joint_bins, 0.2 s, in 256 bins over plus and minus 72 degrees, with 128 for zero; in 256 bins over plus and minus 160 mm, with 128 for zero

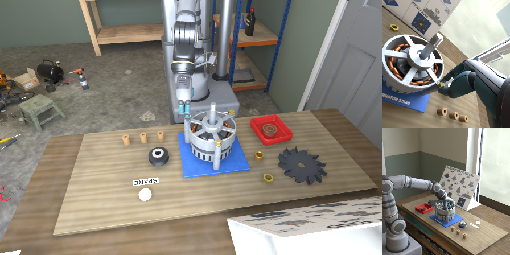R joints 6 -17 -6 126 -6 35 7, 418 -73 128, -2 1 -100, 96 -27 -2, 1, tips 10 30 104, 15 49 106, 6 37 54. Torso joints 404. Base. Camera 913 -127 527, -74 10 -67, 14 99 -1

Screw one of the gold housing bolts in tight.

141 134 152 122 102 149 191 0 129 128 127 128 128 127 128 129 128 128 128 128 128
